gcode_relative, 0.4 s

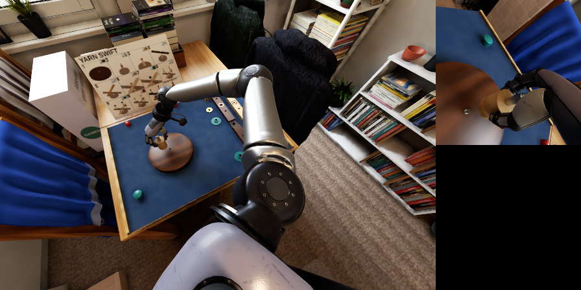R 497 -180 108, 1 0 -100, 24 97 0, 31, tips 13 17 104, 20 61 105, 5 61 105, -9 36 47. Base. Head -52 59. Camera 93 -55 664, 32 -40 -86, -78 -62 0

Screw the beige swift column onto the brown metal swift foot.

G91 G1 X-13.7 Y-7.5 Z-5.6 A0.2 B0.3 C5.1 S16.8
